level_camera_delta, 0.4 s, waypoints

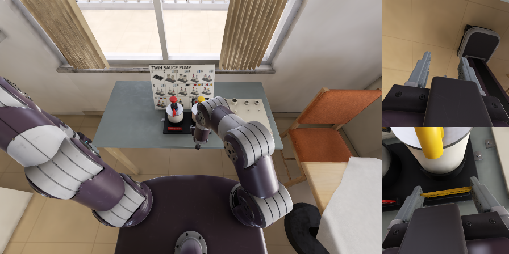R 58 818 508, 4 71 70, 100 -5 0, 89. L -464 653 265, 1 100 -1, 100 -1 2, 54. Base. Head 0 58. Camera 867, 0 85 53, 100 0 0

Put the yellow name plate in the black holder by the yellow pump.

R499505499500500507490 L500500500500500500500 B500500500
